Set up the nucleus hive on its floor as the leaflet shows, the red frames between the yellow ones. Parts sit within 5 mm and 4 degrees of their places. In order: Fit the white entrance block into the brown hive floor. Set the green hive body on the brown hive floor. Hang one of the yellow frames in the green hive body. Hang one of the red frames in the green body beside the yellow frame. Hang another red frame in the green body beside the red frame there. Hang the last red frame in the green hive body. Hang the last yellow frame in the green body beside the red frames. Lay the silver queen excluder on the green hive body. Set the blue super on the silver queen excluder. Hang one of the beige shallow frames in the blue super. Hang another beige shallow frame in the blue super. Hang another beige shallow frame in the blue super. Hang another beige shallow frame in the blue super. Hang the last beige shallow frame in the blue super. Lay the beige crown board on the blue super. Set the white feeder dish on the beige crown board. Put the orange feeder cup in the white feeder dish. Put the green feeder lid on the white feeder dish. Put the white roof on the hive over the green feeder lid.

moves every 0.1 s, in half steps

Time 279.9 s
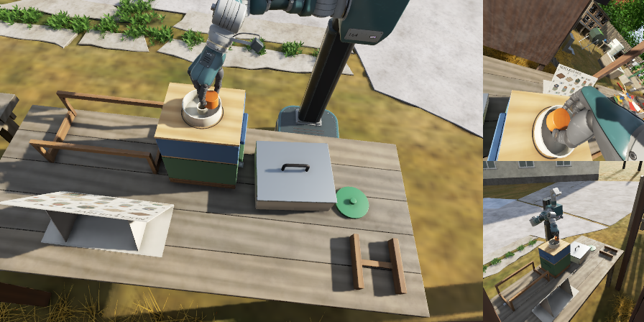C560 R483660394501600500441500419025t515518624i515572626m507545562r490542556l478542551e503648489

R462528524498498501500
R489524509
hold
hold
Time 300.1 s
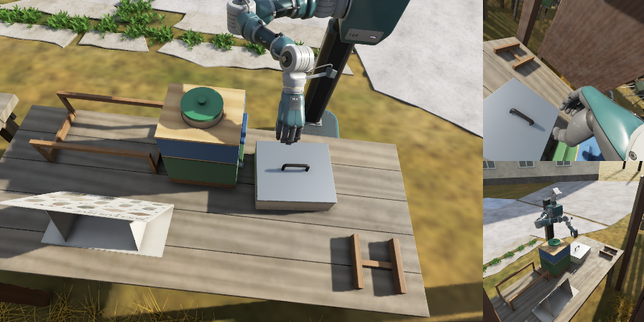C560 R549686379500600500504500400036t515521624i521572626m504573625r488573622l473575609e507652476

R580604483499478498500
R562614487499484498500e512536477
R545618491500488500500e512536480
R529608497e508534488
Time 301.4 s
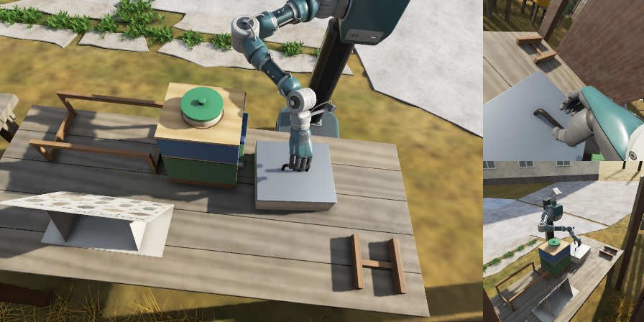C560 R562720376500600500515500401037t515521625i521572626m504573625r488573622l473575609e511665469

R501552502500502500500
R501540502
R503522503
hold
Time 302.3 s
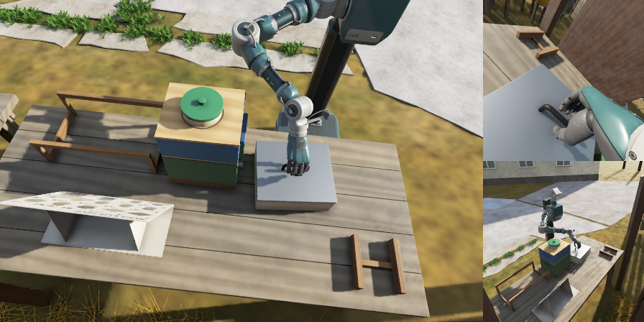C560 R562729376500600500514500401032t515523625i521569626m504570625r488571622l473573609e512668469

Rt500505500i500494500m500495500r500495500l500495500
Rt500505500i500494500m500495500r500495500
R501500502t500505500i500493500m500495500r500495500l500495500
Rt500505500i500493500m500495500r500495500l500495500
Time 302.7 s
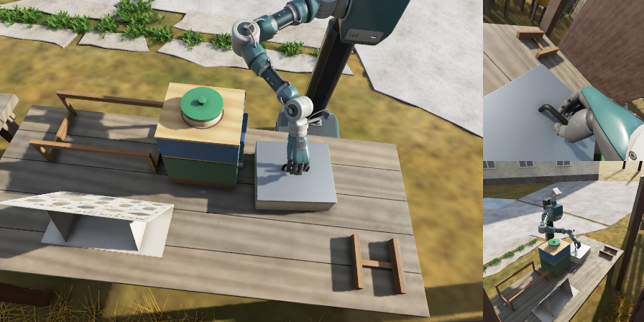C560 R562729376500600500514500401019t515529625i521562626m504564625r488564622l473568609e512668469

Rt499504500i500493500m500495500r500495500l500495500
Rt499505500i500493500m500495500r500495500l500495500
Rt500505500i500498499m500494500r500495500l500494500
Rt500500499m500494500r500495500l500494500
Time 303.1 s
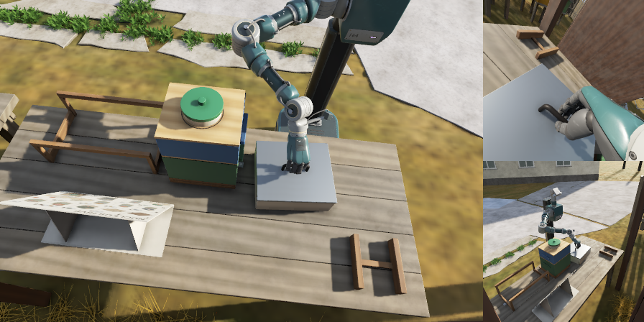C560 R562729376500600500514500401009t515533625i522557627m504557626r488558622l472561609e512668469

Rt500500499m500494499r500495500l500494500
Rt501509498i499492498m500498499r500493500l500493500
Rt502526490i499483494m501494496l500494500
Rt505540480i498476489m501490494r500494497
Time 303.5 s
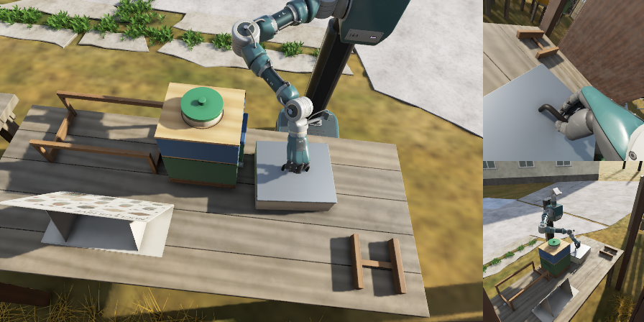C560 R562729376500600500514500401006t515535625i521556626m504555626r487553623l472553610e512668469

Rt506543475i498474487m501488493r501492496
Rt505542476r501491496
Rm500489494r502492496
Rt505540477
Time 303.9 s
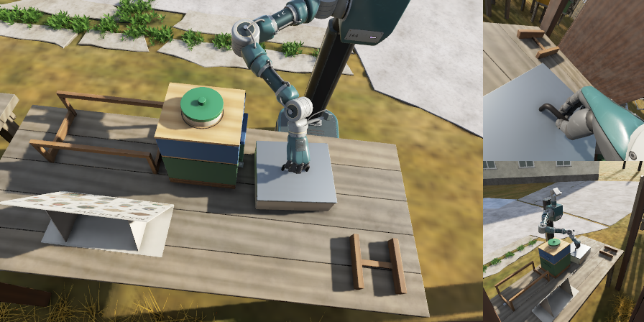C560 R562730376500600500514500401003t515537624i520555626m504554625r487552622l472551610e512669469

Rr502491496
hold
Rr501492496
hold
R501490502
hold
R503490500
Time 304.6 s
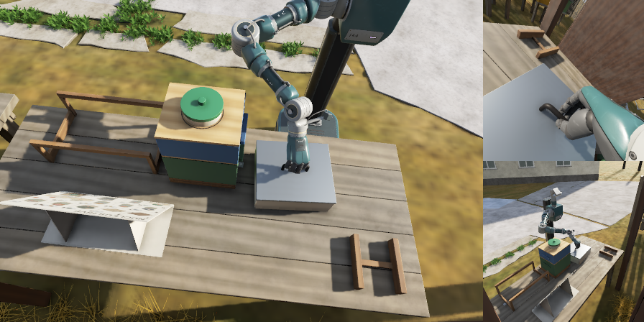C560 R562730376500600500514500401003t516537624i520555626m503554625r487552622l472551610e512668469

hold
hold
R501474502499496496500
R500458503501492492500t503540477i499474487m502491495
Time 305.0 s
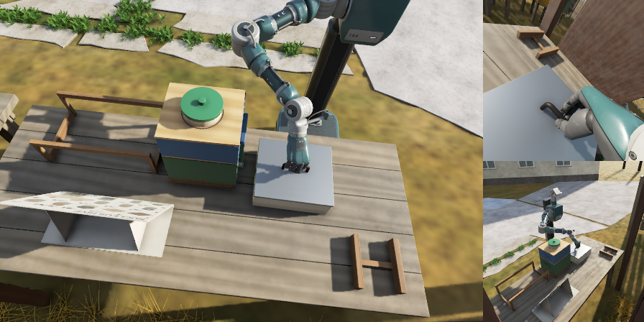C560 R562729376502600500515500401002t517537624i520556626m503553624r487550621l472551610e511668469

R498432501
R501412502
R503390500e496458501
R503380503
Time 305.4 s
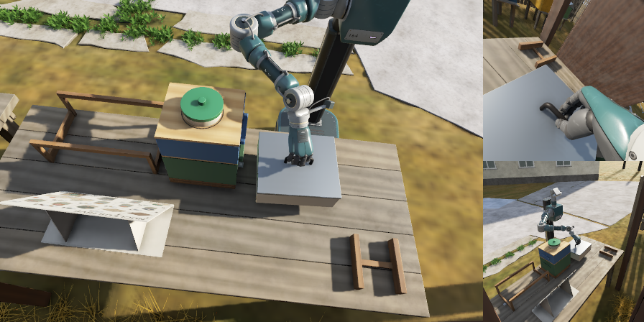C560 R561713376504600500518500402003t517537624i521556626m505554624r487551621l472551610e510663470

R501376502
R503376500t502540477
R503376500
R503376503e508454491
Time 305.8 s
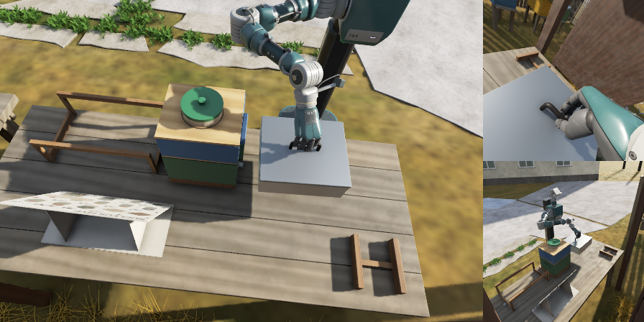C560 R561689376504600500518500402003t516537624i521556626m505554624r487550621l472551610e511655469

R500376503
R495376504
R487378506
R476382509t501540477
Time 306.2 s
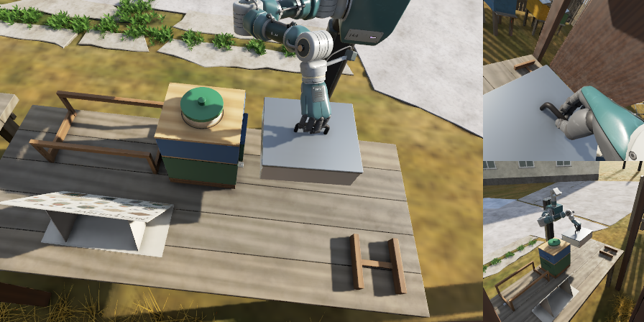C560 R560665377504600500518500402003t517537624i521556626m505554624r487550621l472551610e513646467

R462386514e508458501
R449392517500502500500e505458509
R433402520
R423414523500502500500
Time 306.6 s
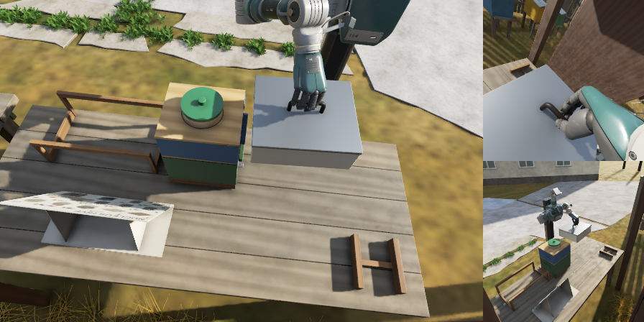C560 R549645379505600500517499402003t516537624i521556626m505554624r487551621l472551610e514638468

R411428525500504500500
R405438527
R399448529
R397456529500502503500
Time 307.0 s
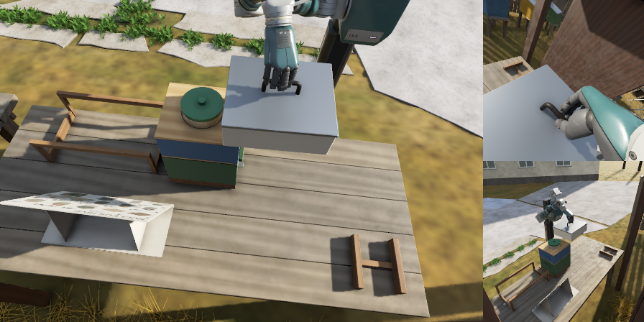C560 R532634383505600500516499401003t516537624i521556626m505554624r487551621l472551610e513635472

R395462530500504503500t500540478e497484518
R395464530e502480514
R395464530500504500500e508476506
R397468529e516474497
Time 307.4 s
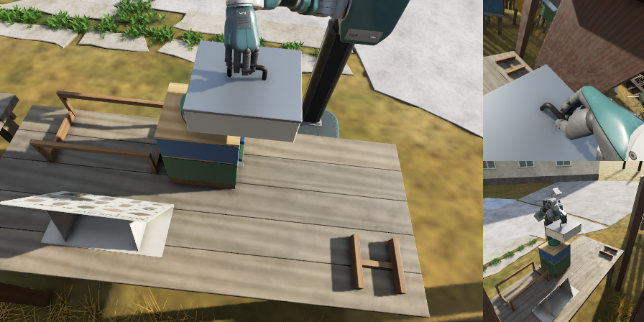C560 R507627390505600499513499401003t516537624i521556626m505554624r487551621l472551610e512631475

R397478529500504500500e519472492
R397496529e521476490
R407528529500502503500e507498496
R423556523500502503500e491522508
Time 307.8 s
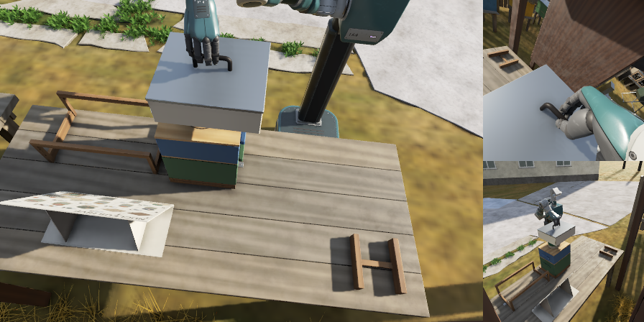C560 R485627395505600499511498401003t516537624i521556626m505554624r487551621l472551610e514627474

R449576517e477546522
R475574511m500491496r502492496e472552529
R495560507e478546524
R504540505e486528514
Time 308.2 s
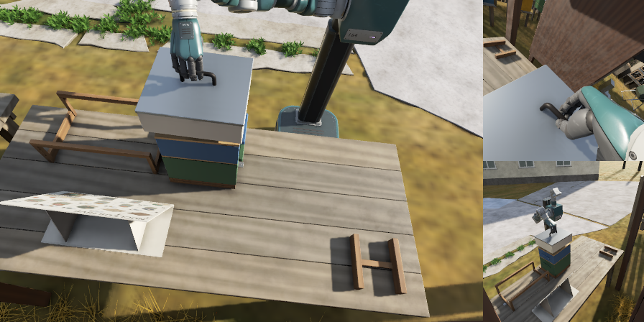C560 R477643397504600499511499401003t516537624i521556626m505554625r488551621l472551610e508637480

R505518503
hold
R505492503
hold
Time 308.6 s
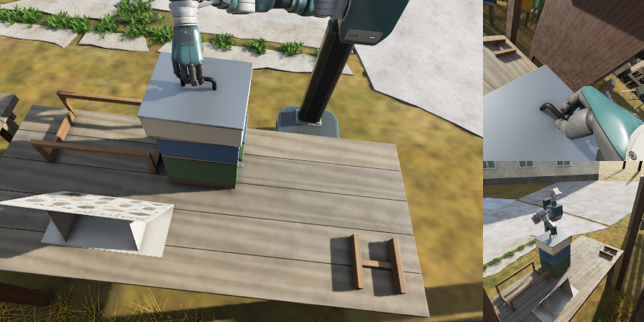C560 R477646397504600499511499401003t516537624i521556626m505554625r488551621l472551610e507639481

hold
hold
hold
hold
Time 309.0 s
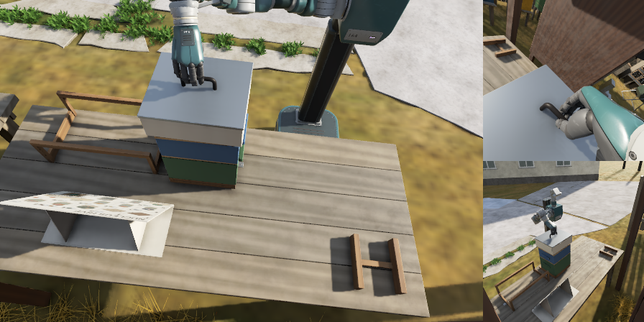C560 R477646397504600499510499401003t516537624i521556626m505554625r488551621l472551610e507639481

R507494505
R507496505
hold
Rt499539478r501493496
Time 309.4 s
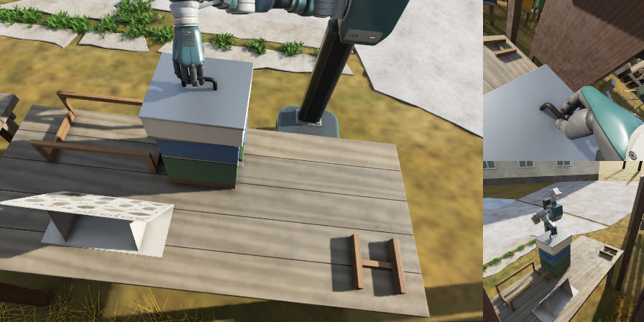C560 R478647397504600499511499401003t516537624i521556626m505554625r488551621l472551610e506640482

hold
hold
R507494502501500502500
R510498502501498504500
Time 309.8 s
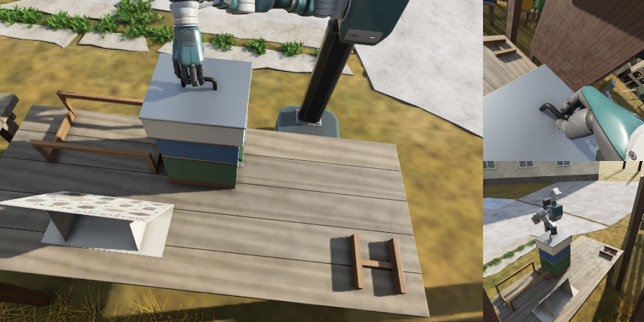C560 R478647397504600499510499401003t515537624i521556626m505554625r488552621l472551610e506640482

R511504501501496504500
R507506502
R504504505
R504504505
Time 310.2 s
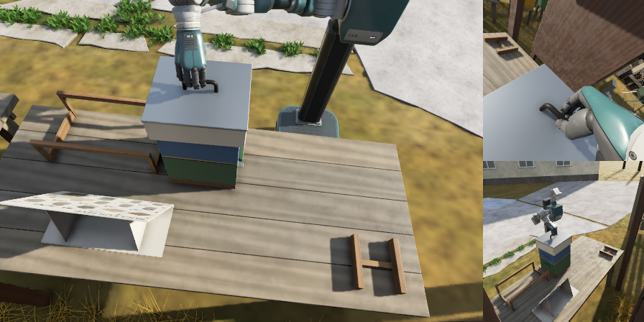C560 R478649396502600500512500401003t515537624i521556626m505554625r488552621l472551610e506641483

R505504503
R505504503
R505504503
R504504505
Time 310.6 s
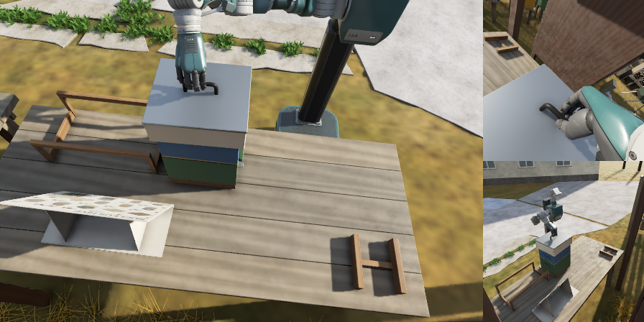C560 R478652397502600500512500401003t515537624i521556626m505554625r488552621l472551610e505643484

R503504503
R504504502
R505504503
R504508505
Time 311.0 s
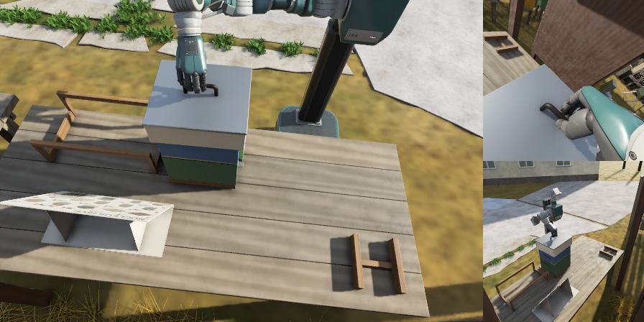C560 R478653397502600500512499401001t514538624i521555626m505553625r488552621l472551610e505644485

R503510503
R504508502t502534481i498475487r501492496l501498499
R505504503
Rt502532483m500493496l500498499
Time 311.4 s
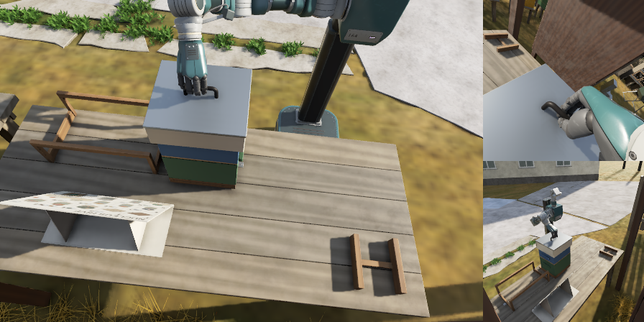C560 R479656396502600500512500401000t513542622i521553625m505550623r488550620l472551609e504645486

hold
hold
Rt503533482i498477488
hold
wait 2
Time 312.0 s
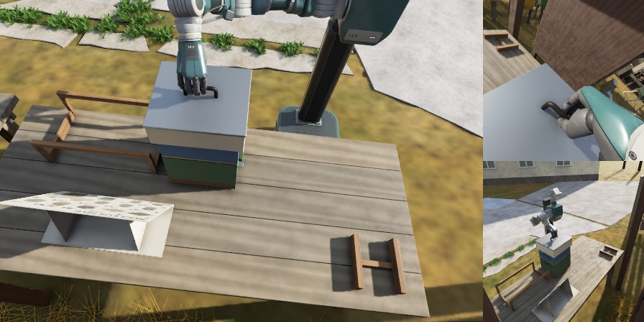C560 R478657397502600500512500401000t513542622i521553625m504550623r488549620l471551609e504645486

hold
R503496503
R503502503
hold
hold
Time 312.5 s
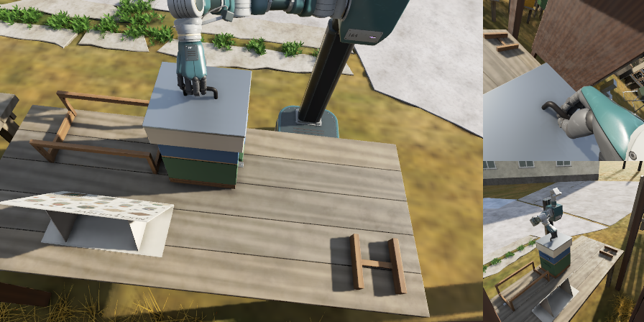C560 R478658397502600500512499401000t513542622i521553625m504549623r488549620l471550609e504646486

Rt504533482i498476488m500493496l501497499
hold
hold
hold
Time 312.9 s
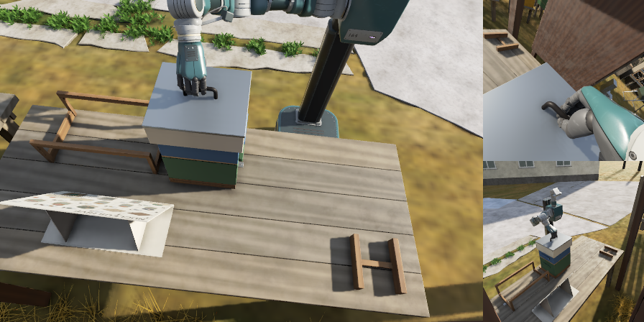C560 R478658397502600500512500401000t514541623i521552625m503548623r488548620l471549609e504646486

R507500502t503529485i498481491m501495497r501496498
Rt501513495i499492497m501498499r500499499l501499500
R504498502t500499500i500501500m500501500r500501500l500501500
Ri500501500m500502500r500502500
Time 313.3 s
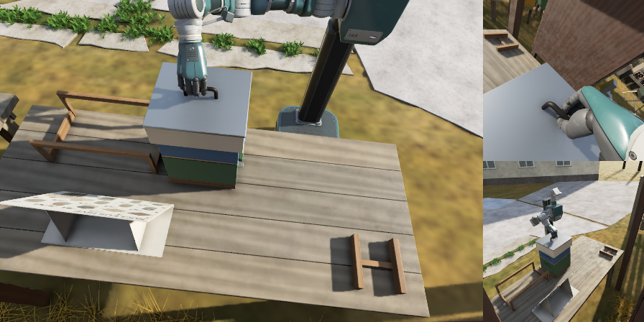C560 R478658397502600500512499401000t514540623i521553625m503548623r488549620l471549609e504646486

Rt500499500i500502500m499502500r500502500l500502500
Rt500499500i500502500m500503500r500503500l500503500
R503498503t500496500i500505500m499505501r500505500l499505500
Rt500488500i500511500m499513501r499514502l499514500
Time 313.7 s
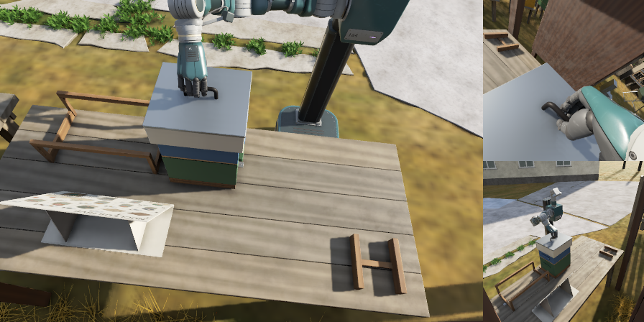C560 R479658396502600500512500401003t514536623i521557625m503553623r488553620l471554609e504646486

Rt501482500i500516500m500518502r500518502l500517501
Rt501486501m500512501r500514501l502514501
Rt501493501i500508500m502510501r500510500l501511500
Rm501505501l501507499
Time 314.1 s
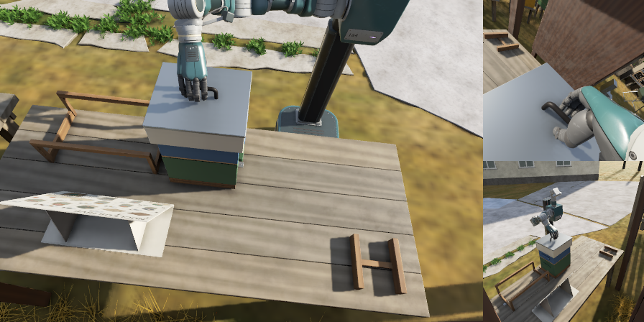C560 R478658396502600500512500401034t515521624i521571625m503569625r488571621l472571610e504646486

hold
hold
R503496503l500501500
R503480503
R505456503
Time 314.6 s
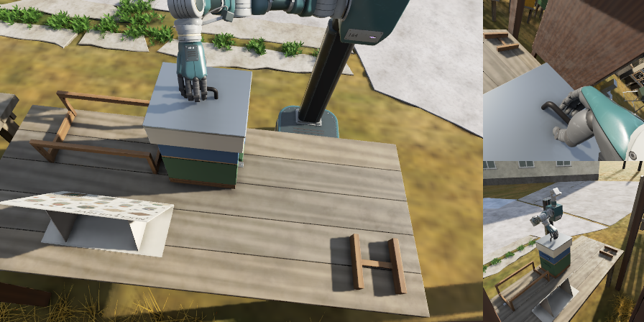C560 R478657397502600500512500401035t515521624i521572625m504572625r487573621l472575609e504646485

R515424511
R527402519
R541396533
R552406543e504466515
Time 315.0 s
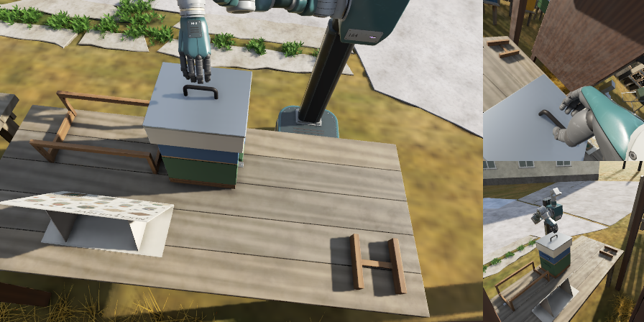C560 R483640400502600500512499401035t515521624i521572625m504572625r487573621l472575609e506638483

R547426541
R535448533
R521472516
R511488507
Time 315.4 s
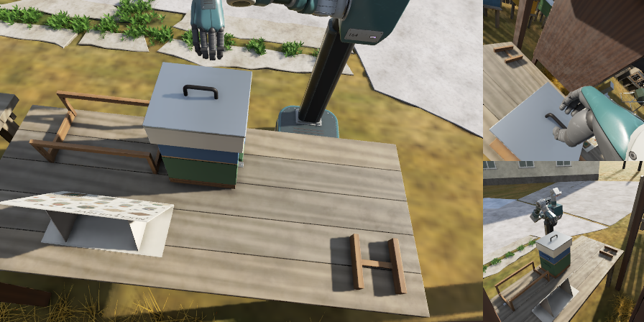C560 R489629406502600500512499401035t515521624i521572625m504572625r487573621l472575609e506634485

hold
hold
hold
hold
